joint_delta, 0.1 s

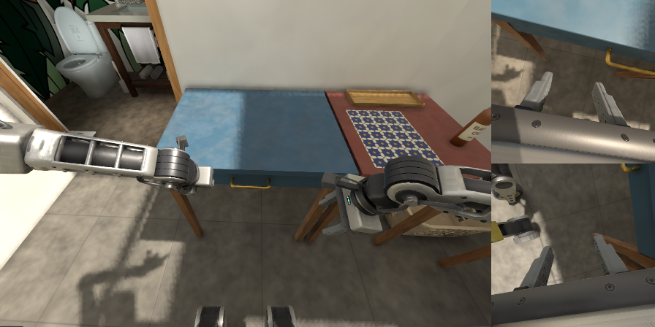R joints 55 72 -82 134 -117 63 -21, 313 -200 188, 15 25 -96, 99 -8 13, 60. L joints 81 40 -114 115 -138 63 90, 437 139 154, 43 -3 -90, -5 -100 0, 60. Torso joints 439. Base. Head 0 50. Camera 117 0 624, 64 0 -77, 0 -100 0

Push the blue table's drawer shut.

R500500500500500500500500 L502502499503504502499500 B500500500 E500500
